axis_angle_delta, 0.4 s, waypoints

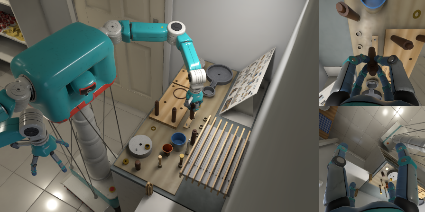R 328 -360 372, -1 0 -100, 0 100 0, 126, tips 0 -73 123, 72 0 123, 0 72 123, -72 0 123. L 520 322 166, 1 0 -100, -58 -82 -1, 18, tips 0 17 123, 15 0 122, 0 -15 122, -16 0 122. Base. Camera 952 -543 1279, -39 52 -76, 79 61 1

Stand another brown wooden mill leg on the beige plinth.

right position: 0.0 0.0 0.0
left position: -8.2 4.3 -0.6; rotation: 0.19 0.98 -0.09 0.6; gripper: 0.3; thumb: 0.0 -1.6 -0.9; index: -2.1 0.0 -1.3; middle: 0.0 2.3 -1.4; ring: 2.3 0.0 -1.4
base: 0.0 0.0 0.0
